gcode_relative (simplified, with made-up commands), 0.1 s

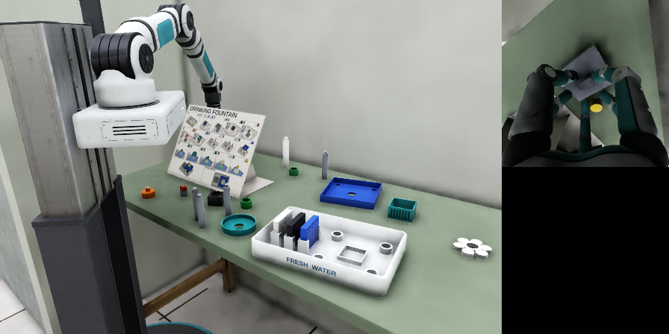R 212 655 53, 0 0 -100, 79 -61 0, 49, tips 0 -32 146, 30 -10 146, 19 26 146, -19 26 146, -30 -10 146. Base. Camera 340 -921 506, 1 94 -34, 100 -3 -4

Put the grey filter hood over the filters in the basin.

G91 G1 X0.3 Y0.1 Z-3.0 A0.0 B0.0 C0.0 S49.5
